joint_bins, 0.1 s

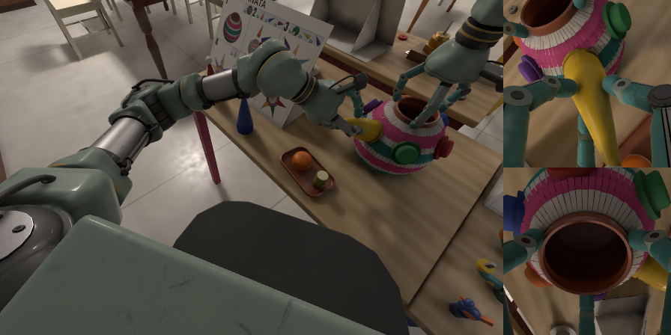R joints 109 29 -106 73 -107 107 76, 592 -204 176, 0 0 -100, -37 93 -1, 89, tips 0 -54 147, 45 26 147, -45 26 147. L joints 67 27 -63 112 -132 67 -92, 517 -71 156, 30 -76 -57, -90 -42 9, 35, tips 0 26 146, 17 -10 144, -26 -17 146. Torso joints 249. Base. Head 20 56. Camera 93 24 512, 52 19 -83, 34 -94 0

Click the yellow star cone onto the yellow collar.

128 128 128 128 128 128 128 134 128 128 128 128 128 128 128 128 128 129 137 132 138 133 130 129 83 128 133 128 132 125 129 124 126 128 128 128 128 128 128 128
